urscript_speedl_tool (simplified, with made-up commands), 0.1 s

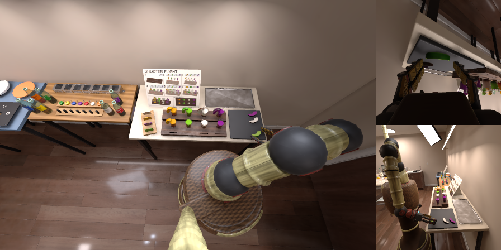R 508 987 414, -33 61 71, -84 14 -52, 86. Camera 1035, 0 90 44, 100 0 0

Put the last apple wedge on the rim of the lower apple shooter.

speedl(in_tool([0.015, 0.007, 0.014, 0.00, 0.00, 0.00]), a=5)
rq_move(89)
